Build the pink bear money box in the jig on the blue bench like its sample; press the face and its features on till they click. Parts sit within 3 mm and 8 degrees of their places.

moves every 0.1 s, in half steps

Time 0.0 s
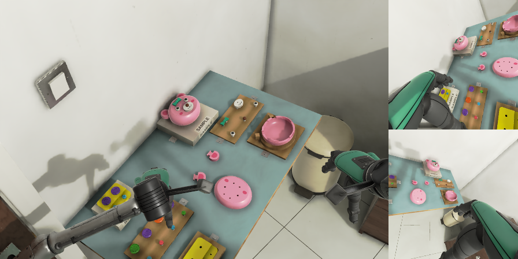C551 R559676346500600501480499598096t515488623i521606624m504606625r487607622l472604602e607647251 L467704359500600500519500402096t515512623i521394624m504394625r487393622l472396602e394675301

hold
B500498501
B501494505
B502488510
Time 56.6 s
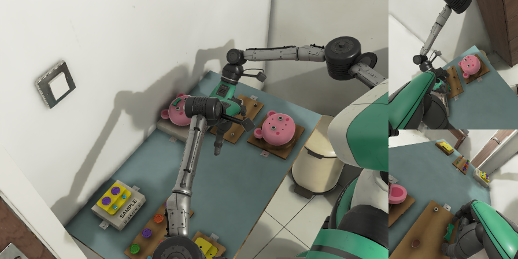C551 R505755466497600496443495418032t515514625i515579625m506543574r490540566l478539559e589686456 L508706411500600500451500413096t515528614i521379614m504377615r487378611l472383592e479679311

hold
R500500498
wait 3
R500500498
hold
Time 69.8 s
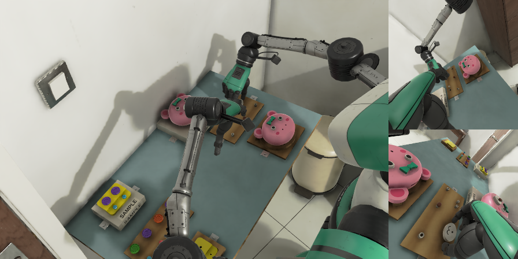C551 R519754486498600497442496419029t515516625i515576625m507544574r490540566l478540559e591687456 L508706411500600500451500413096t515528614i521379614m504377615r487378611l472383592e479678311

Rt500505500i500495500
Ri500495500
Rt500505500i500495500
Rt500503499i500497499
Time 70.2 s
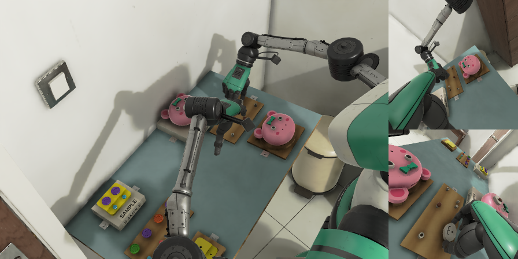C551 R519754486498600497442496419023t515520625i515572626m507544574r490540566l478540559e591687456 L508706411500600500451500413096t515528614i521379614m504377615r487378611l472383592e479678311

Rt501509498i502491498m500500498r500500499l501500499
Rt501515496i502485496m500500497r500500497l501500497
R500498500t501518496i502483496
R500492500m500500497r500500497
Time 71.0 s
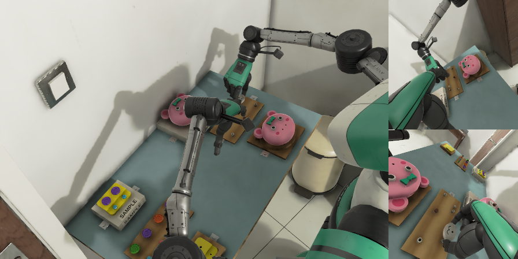C551 R521746484497600497442496419021t515521624i515571625m507544568r490540560l479541554e596682459 L508706411500600500451500413096t515528614i521379614m504377615r487378611l472383592e479678311

R557464438m500500497r500501497l500500498e610468521
R573466424e621476512
R578466416m500500497r500501498l500501498e621484500
R578472412e614490489
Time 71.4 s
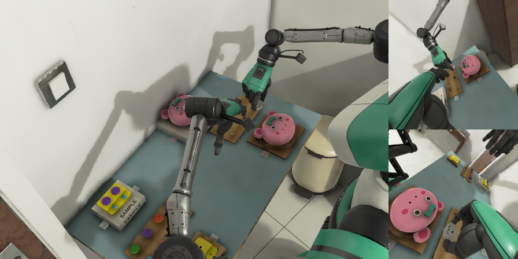C551 R536739467497600498442497419021t515521624i514571625m507544565r490541558l479541552e621677461 L508706411500600500451500413096t515528614i521379614m504377615r487378611l472383592e479679311

R579482410m500501498r499501498l500501499e609496480
R574492418e593502476
R566500429
R546508453
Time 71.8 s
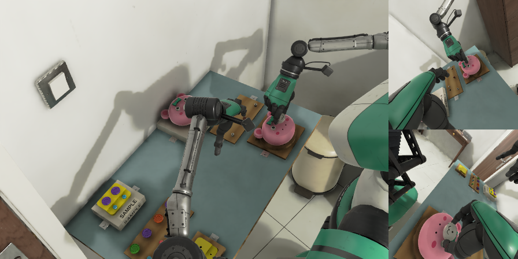C551 R551738450497600498442496419022t515521624i514571625m507545563r490542556l478542551e641677456 L508706411500600500451500413096t515528614i521379614m504377615r487378611l472383592e479678311

R525518473
R512516487
R502506496498500500500
R500500500
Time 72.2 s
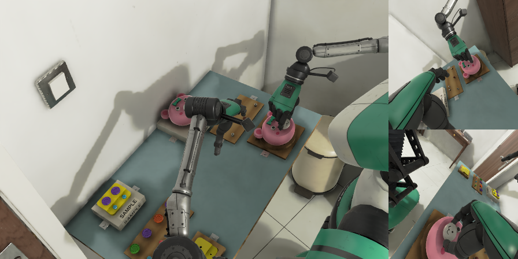C551 R553741448497600497442496419022t515521624i514571625m507545563r490542556l478542551e645677455 L508706411500600500451500413096t515528614i521379614m504377615r487378611l472383592e479678311

hold
hold
R500502500500502500500
hold
R502504500500502500500
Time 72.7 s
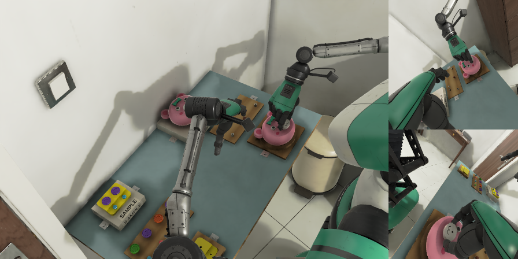C551 R553741448497600497441496419022t515521624i514571625m507545563r490542556l478542551e645678455 L508706411500600500451500413096t515528614i521379614m504377615r487378611l472383592e479678311

R500506500
R500508500
R500508500
hold
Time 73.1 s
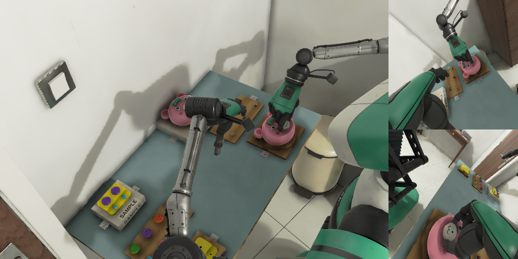C551 R553743448497600497440496420022t515521624i514571625m507545563r490542556l478542551e645678455 L508706411500600500451500413096t515528614i521379614m504377615r487378611l472383592e479678311

hold
R500500498t501514497i502486497r500501500
Rt500506499i501494499
Rt500499500i500501500r500499500
Rt500499500i500501500r500499500
Rt500498500i500502500
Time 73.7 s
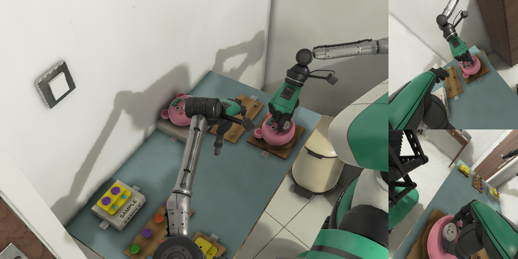C551 R553743448497600497441496420024t515520624i514573625m507545563r490541556l478542551e645678455 L508706411500600500451500413096t515528614i521379614m504377615r487378611l472383592e479678311

Rt500498500i500502500
Rt500495500i500504500m500500501
Rt500492500i500506500m500499505r500499502l500498504
Rt500491500i500506500m500498507r500499506l500499503
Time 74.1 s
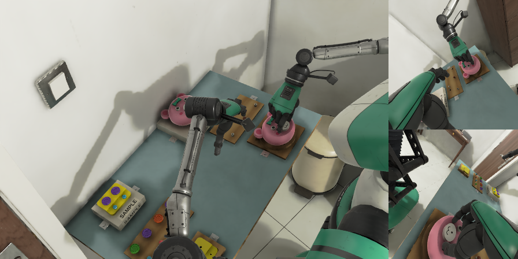C551 R553743448497600497441496420031t515515624i514578625m507544566r490541558l478541553e645678455 L508706411500600500451500413096t515528614i521379614m504377615r487378611l472383592e479678311

Rt501493500m500499508r500499505
Rt501495500l501498503
Ri501501500m499500504r500500502l501498503
Rr500500502l501499503
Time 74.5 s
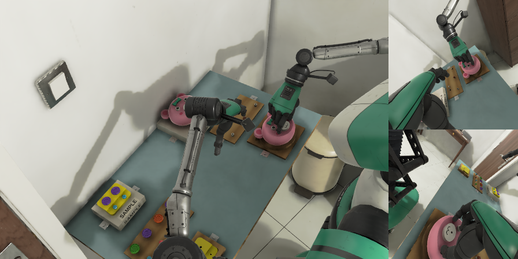C551 R553743448497600497441496420037t515510624i515581625m506543573r490540563l479539557e645678455 L508706411500600500451500413096t515528614i521379614m504377615r487378611l472383592e479678311

R500488500t500499500r500500502
R500476500t500500501r500500502l500500502
R493474489t500503500r500500502
R485480476498500502500r500500502
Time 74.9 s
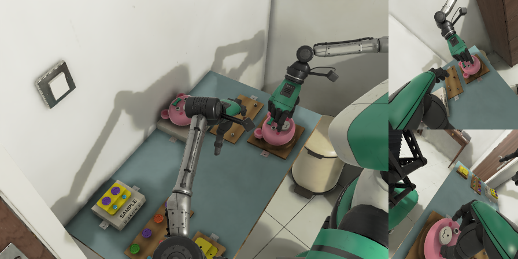C551 R552739446497600497441496420036t515511624i515581625m506543574r490540565l479539559e645677454 L508706411500600500451500413096t515528614i521379614m504377615r487378611l472383592e479678311

R477488469496500502500
R476496467496500502500
R483506476498500502500
R493514491
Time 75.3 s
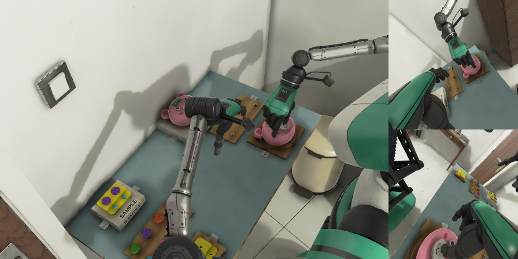C551 R547739441496600494441493420035t515512624i515581625m506543574r490540566l478539559e642677456 L508706411500600500451500413096t515528614i521379614m504377615r487378611l472383592e479678311

R500518500
R502516502
R502516502
R504520502
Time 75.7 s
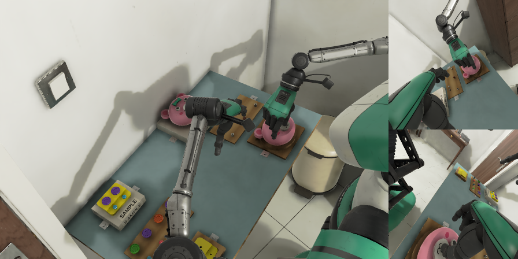C551 R548740441496600495441494420034t516513624i515581625m506543574r490540566l478539559e642678456 L508706410500600500451500413096t515528614i521379614m504377615r487378611l472383592e479678311

R504524502t499500501
R504528502
R504530502
hold
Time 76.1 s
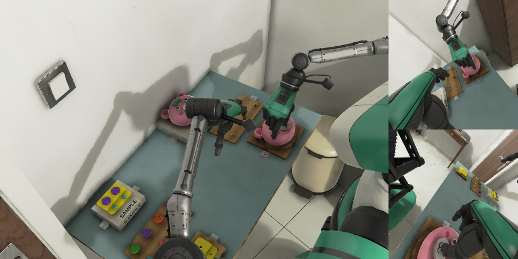C551 R548741441497600497440496420033t516514624i515581625m506543574r490540566l478539559e641678456 L508706410500600500451500413096t515528614i521379614m504377615r487378611l472383592e479678311

Rt498499501
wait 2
Rt498498501
Rt497498502
Rt497497502
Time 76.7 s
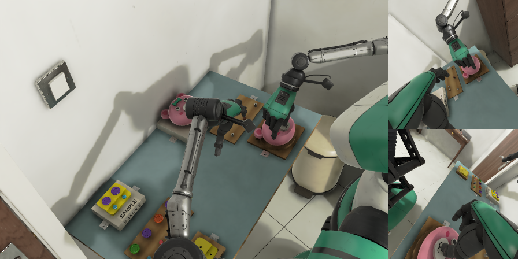C551 R548741441497600497440496420033t516514624i515581625m506543574r490540566l478539559e641678456 L508706410500600500451500413096t515528614i521379614m504377615r487378611l472383592e479678311

R504514502t499499501i500494500
R504490504i500489500
R485474522i500488500
R454474549t500503499i500499500e454486517
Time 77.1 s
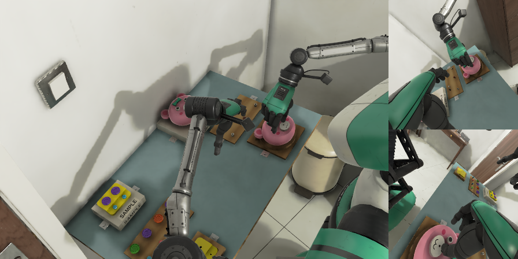C551 R545737445496600495441494420029t515513625i515571625m506543574r490540566l479539559e641678456 L508706411500600500451500413096t515528614i521379614m504377615r487378611l472383592e479679311

R432494571500498502500t500511498i500497499m500500499r500500499l500501499
R422516582502496500500t500504499i499496500m500500501r500500501l500500501
R425534578t500506500i499497500r500500501
R434542571502498500500i500497501m500500501r500500501
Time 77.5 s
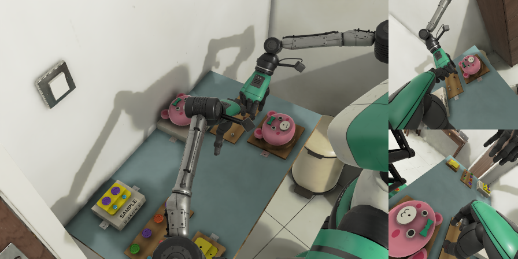C551 R530741461497600495442494419020t515521624i515569625m506543574r490540567l478539560e622677461 L508706411500600500451500413096t515528614i521379614m504377615r487378611l472383592e479678311

R447540556502498500500i500498500
R461530542t500504500
R477518526t500504500
R491508509502500500500t500505499i500494499m500501499r500500499l501501499e480498500
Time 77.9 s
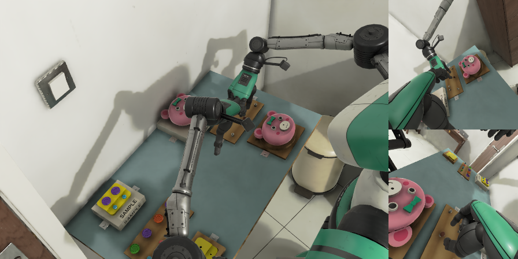C551 R522747469497600495443494418015t515525624i515567625m506543574r490540567l478539560e608680461 L508706411500600500451500413096t515528614i521379614m504377615r487378611l472383592e479678311

Rt500501500i500499500m500501500
Rt500503499i500496499
R502500500t500500501i500502501
hold
hold
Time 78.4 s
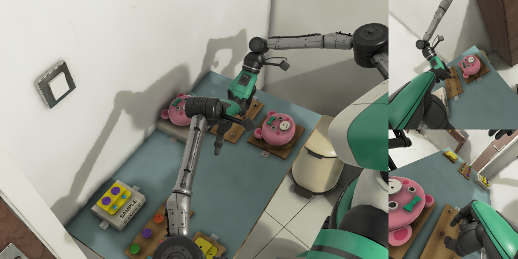C551 R522747469497600496443494418013t515527625i515567626m506544574r490540566l479540559e608680461 L508706411500600500451500413096t515528614i521379614m504377615r487378611l472383592e479678311

hold
R500500502
hold
hold
hold
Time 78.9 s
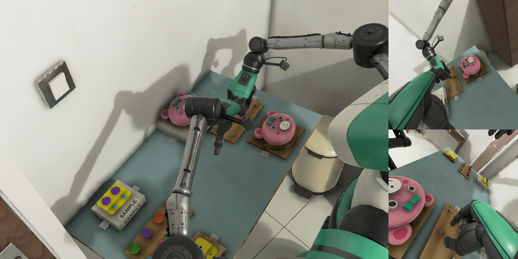C551 R522747470497600496443494418013t515527625i515567626m506544574r490540566l479540559e607680461 L508706411500600500451500413096t515528614i521379614m504377615r487378611l472383592e479678311

R503516494
R503532490
R501536492
R500530498
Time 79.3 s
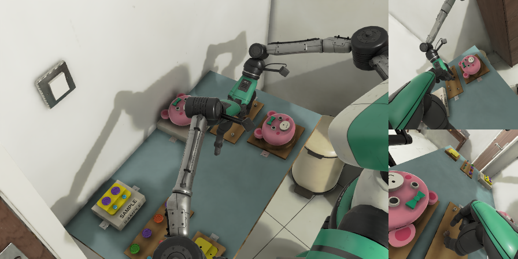C551 R522753468497600496443495418013t515527625i515567626m506544574r490540566l479540559e607682461 L508706411500600500451500413096t515528614i521379614m504377615r487378611l472383592e479678311

R500518500
hold
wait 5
R500498498
hold
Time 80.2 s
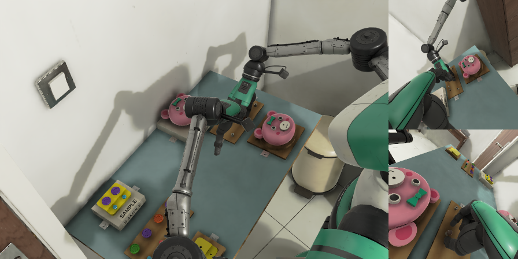C551 R522755468497600496443495418013t515527625i515567626m506544574r490540566l479540559e607683460 L508706411500600500451500413096t515528614i521379614m504377615r487378611l472383592e479678311

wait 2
Rt500506500i500493500
hold
Rt500506500i501492500
Rt500505500i501492500
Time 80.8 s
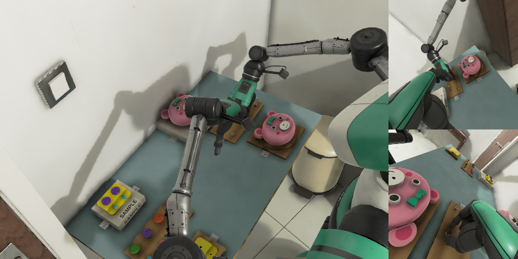C551 R522754468497600496443495418005t515532625i516560626m506544574r490540566l479540559e607683461 L508706411500600500451500413096t515528614i521379614m504377615r487378611l472383592e479678311

Rt500500499i501493500
Rt500500499i501492499
Rt500506498i501494497m500500499
Rt501509498m500500497r500500497l500500498
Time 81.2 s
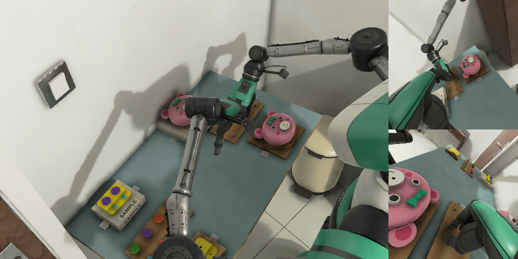C551 R522754468497600496443494418003t515531624i516555626m506544574r490540566l479540559e607683461 L508706411500600500451500413096t515528614i521379614m504377615r487378611l472383592e479678311

R500496500
R500488500t501507499m500500497r500500497l500500497
R502472498i501494499m500500497r500500497
R507454495m500500497l500500498
